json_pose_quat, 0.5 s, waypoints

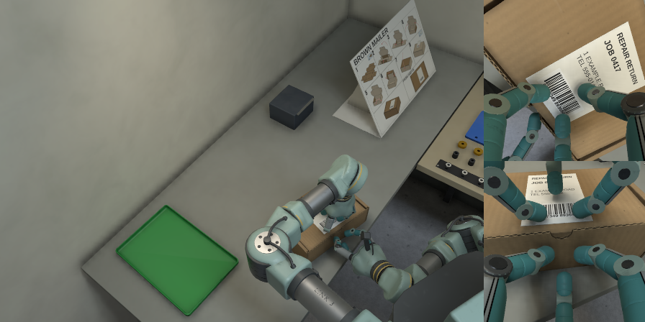R 457 30 47, 91 -1 -40, -22 -86 -46, 25, tips 0 -20 147, 17 10 146, -18 10 146. L 515 36 91, 14 2 -99, 98 12 14, 34, tips 0 25 147, 20 -14 147, -21 -15 147. Base. Camera -8 518 1208, 58 -26 -77, -49 -87 -8
{"right": {"position": [0.457, 0.030, 0.047], "rotation": [0.138, -0.807, 0.224, -0.528], "gripper": 0.025, "thumb": [0.000, -0.020, 0.147], "index": [0.017, 0.010, 0.146], "middle": [-0.018, 0.010, 0.146]}, "left": {"position": [0.515, 0.036, 0.091], "rotation": [0.049, 0.660, 0.748, 0.053], "gripper": 0.034, "thumb": [0.000, 0.025, 0.147], "index": [0.020, -0.014, 0.147], "middle": [-0.021, -0.015, 0.147]}, "base": [0.000, 0.000, 0.000]}

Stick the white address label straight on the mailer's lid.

{"right": {"position": [0.449, 0.017, 0.056], "rotation": [0.137, -0.808, 0.224, -0.528], "gripper": 0.031, "thumb": [0.000, -0.029, 0.148], "index": [0.021, 0.012, 0.147], "middle": [-0.021, 0.012, 0.146]}, "left": {"position": [0.518, 0.051, 0.112], "rotation": [0.047, 0.658, 0.749, 0.051], "gripper": 0.046, "thumb": [0.000, 0.029, 0.147], "index": [0.030, -0.019, 0.148], "middle": [-0.031, -0.019, 0.149]}}
